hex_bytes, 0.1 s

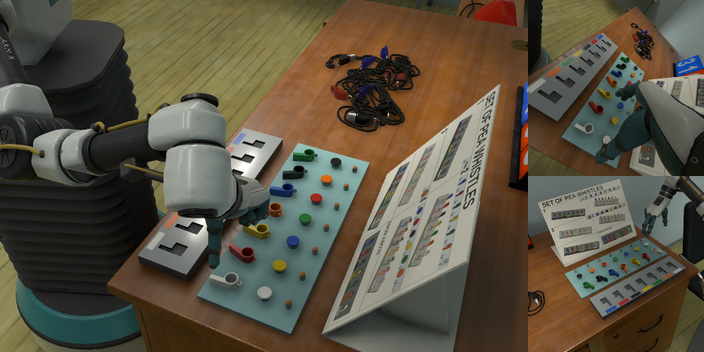R -49 561 506, 0 100 0, 36 0 93, 96, tips 15 -12 123, 23 106 124, 6 106 125, -10 40 66, -21 39 59. Camera 701, 0 66 75, 100 0 0

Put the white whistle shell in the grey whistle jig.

8067FC82380080080012080287D80C80274C80D802773800800800800800800800
